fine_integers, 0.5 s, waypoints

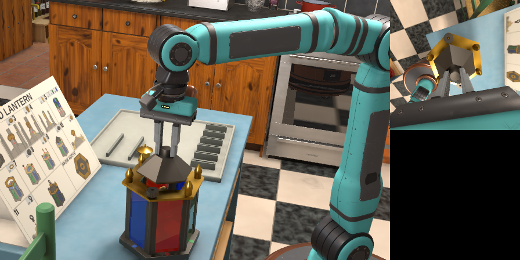R 619 129 249, 0 0 -100, 90 -44 -1, 23. Camera 789 1118 731, -21 -89 -39, -98 19 8
61917,12892,24927,-26586,-16631,33,2337

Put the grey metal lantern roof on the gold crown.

61902,12752,24902,-26589,-16629,32,14
